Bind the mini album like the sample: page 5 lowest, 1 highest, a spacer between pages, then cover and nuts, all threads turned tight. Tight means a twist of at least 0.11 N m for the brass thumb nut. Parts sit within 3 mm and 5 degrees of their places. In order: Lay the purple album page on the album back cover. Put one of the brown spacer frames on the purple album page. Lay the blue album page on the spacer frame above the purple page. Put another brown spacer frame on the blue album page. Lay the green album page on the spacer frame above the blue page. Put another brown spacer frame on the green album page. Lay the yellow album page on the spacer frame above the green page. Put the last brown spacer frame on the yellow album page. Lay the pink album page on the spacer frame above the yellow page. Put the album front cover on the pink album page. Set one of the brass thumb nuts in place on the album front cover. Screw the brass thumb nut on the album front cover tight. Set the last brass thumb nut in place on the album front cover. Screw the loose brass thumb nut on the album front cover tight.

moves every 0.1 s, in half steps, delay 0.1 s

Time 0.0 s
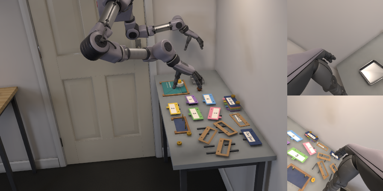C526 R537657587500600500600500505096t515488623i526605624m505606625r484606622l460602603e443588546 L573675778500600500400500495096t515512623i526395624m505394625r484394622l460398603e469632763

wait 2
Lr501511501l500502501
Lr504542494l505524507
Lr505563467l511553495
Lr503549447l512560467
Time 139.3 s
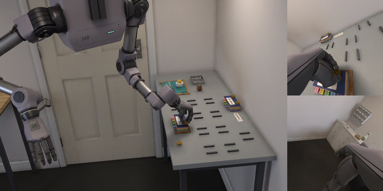C526 R393671491500600500553500415096t515488623i526605624m505606625r484606622l460602603e312602553 L536716600499600500414500450016t515468624i522438625m505439624r489460562l473462557e462647646

L502500502498608500500r500499497l500500498
L502500502498606500500
L500500502498606498500r500499498l500499498
L502500502498608498500
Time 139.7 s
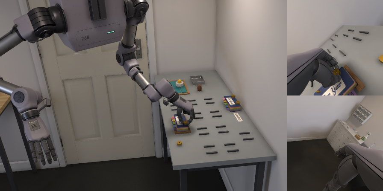C526 R393671491500600500553500415096t515488623i526605624m505606625r484606622l460602603e312602553 L536716600499600501402499522015t515469624i522438625m505439624r488459558l473462554e463640664

L502500502498606500500t502470488r500499498l500499498
L502500502500606500500
L502500500500608500500
L502500500500608500500i499515494r500499499l500499499
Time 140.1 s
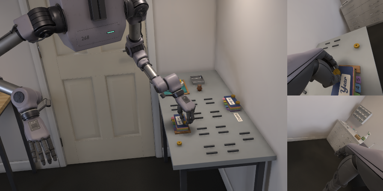C526 R393671491500600500553500415096t515488623i526605624m505606625r484606622l460602603e312602553 L536716600500600501443500582015t515468624i522438625m505439624r488458556l472461552e477634678

L502500500498606502500
L502500500500608502500
L502500500500610502500
L502500498500608502500
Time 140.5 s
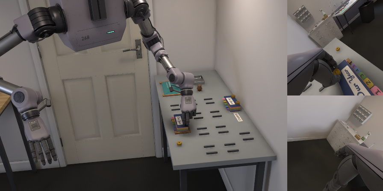C526 R393671491500600500553500415096t515488623i526605624m505606625r484606622l460602603e312602553 L536716600501600501515499599015t515468624i522437625m505439624r488457555l472460551e503628683

L502498498498598504500
L500498498500580504500
L500500498500568502500
L500500498500560500500
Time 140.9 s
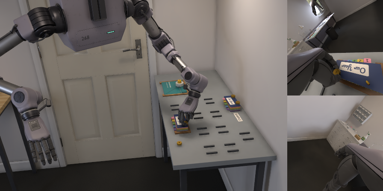C526 R393671491500600500553500415096t515488623i526605624m505606625r484606622l460602603e312602553 L536716600500600500573500568015t515468624i522437625m505439625r488457555l472460551e514631673

L502500500500560500500
L502500500502560502500
L502500500502560502500
L500500500502560500500
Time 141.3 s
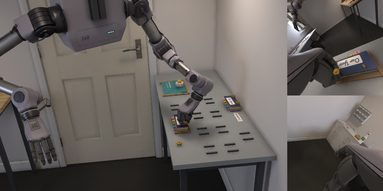C526 R393671491500600500553500415096t515488623i526605624m505606625r484606622l460602603e312602553 L536716600500600499595500533015t516468624i522437625m505438625r488457555l472460551e514638663

L500498500502550500500
hold
Lt500472488i499516494
L500500502500502500500
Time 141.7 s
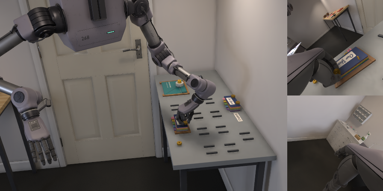C526 R393671491500600500553500415096t515488623i526605624m505606625r484606622l460602603e312602553 L536716600500600500600500501015t517468624i522437625m505439624r488457555l472460551e511643654

hold
hold
hold
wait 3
L498500502
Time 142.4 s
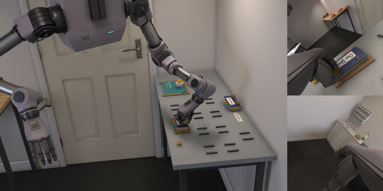C526 R393671491500600500553500415096t515488623i526605624m505606625r484606622l460602603e312602553 L536716600500600500600500501015t516468624i522437625m505439625r488457555l472460551e511643654

Lt498472488
hold
hold
Lt500485495i499508497m500507497
Lt501500500i500499500m500501500
